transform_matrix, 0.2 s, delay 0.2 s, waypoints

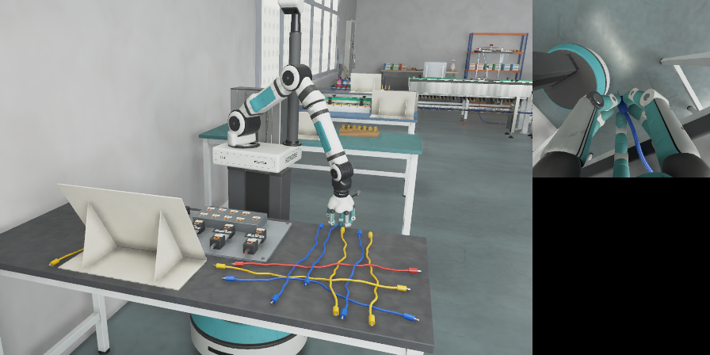R 161 493 795, -21 -3 -98, 97 13 -21, 20, tips 0 -15 147, 17 -6 147, 12 16 147, -12 16 147, -18 -6 147. Base. Camera 1813 920 1499, -87 -40 -29, -42 91 1
matrix: -0.131 0.970 -0.206 0.161 0.991 0.129 -0.025 0.493 0.002 -0.208 -0.978 0.795; gripper: 0.020; thumb: 0.000 -0.015 0.147; index: 0.017 -0.006 0.147; middle: 0.012 0.016 0.147; ring: -0.012 0.016 0.147; little: -0.018 -0.006 0.147
base: 0.000 0.000 0.000

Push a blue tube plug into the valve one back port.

matrix: -0.132 0.970 -0.206 0.161 0.991 0.129 -0.026 0.493 0.002 -0.208 -0.978 0.796; gripper: 0.019; thumb: 0.000 -0.014 0.146; index: 0.009 -0.003 0.147; middle: 0.011 0.016 0.146; ring: -0.011 0.015 0.147; little: -0.011 -0.003 0.147
